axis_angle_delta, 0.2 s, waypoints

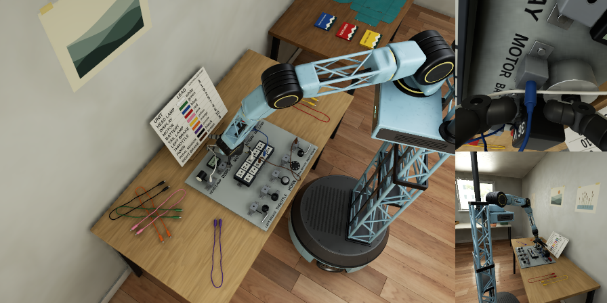R 689 79 73, 2 -49 -87, 100 4 0, 25, tips 0 -26 158, 30 124 157, 0 23 160, -30 125 157. Base. Camera 468 1057 1657, 13 -51 -85, -97 -26 0

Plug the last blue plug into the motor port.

position: -0.1 0.9 4.0; rotation: 0.58 0.75 -0.31 3.2; gripper: 2.5; thumb: 0.0 0.1 0.0; index: 0.0 0.0 0.0; middle: 0.0 0.0 0.0; ring: 0.0 0.0 0.0
base: 0.0 0.0 0.0
